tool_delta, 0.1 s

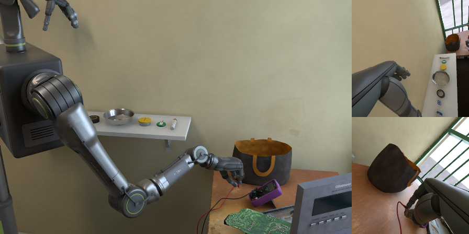R 258 827 1302, 40 92 1, 87 -38 32, 0, tips 19 45 148, 20 66 149, 8 54 74, -12 51 67, -26 49 61. L -510 228 1634, 0 100 0, -80 0 -60, 114, tips 18 13 147, 25 -124 148, 5 -124 149, -15 -125 145, -33 -123 122. Camera 889, 0 38 93, 100 0 0

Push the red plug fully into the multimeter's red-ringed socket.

R482494504480493511500t502520492i503479491m500499501r500500500l500500500 L500500500500500500500
